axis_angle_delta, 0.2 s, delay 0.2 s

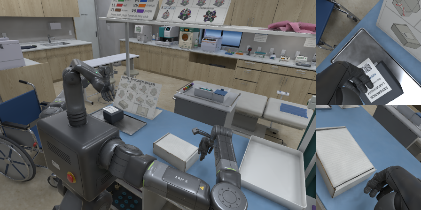R 407 -364 153, -15 12 -98, 90 42 -9, 34, tips 15 22 124, 21 71 125, 4 72 126, -12 72 122, -27 74 109. L 576 442 176, -7 -67 -74, -8 -74 67, 31, tips 15 -24 124, 21 -70 126, 4 -70 126, -13 -71 122, -27 -73 110. Base. Camera -325 -556 788, 75 48 -45, 56 -83 4

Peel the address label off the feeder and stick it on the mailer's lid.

right position: 0.0 0.2 0.1; gripper: 3.4; thumb: 0.0 0.0 0.0; index: 0.0 0.0 0.0; middle: 0.0 0.0 0.0; ring: 0.0 0.0 0.0; little: 0.0 0.0 0.0
left position: 0.0 0.2 -0.1; rotation: -0.71 0.63 -0.32 0.1; gripper: 3.1; thumb: 0.0 0.0 0.0; middle: 0.0 0.0 0.0; ring: 0.0 0.0 0.0; little: 0.0 0.0 0.0
base: 0.2 8.3 0.0
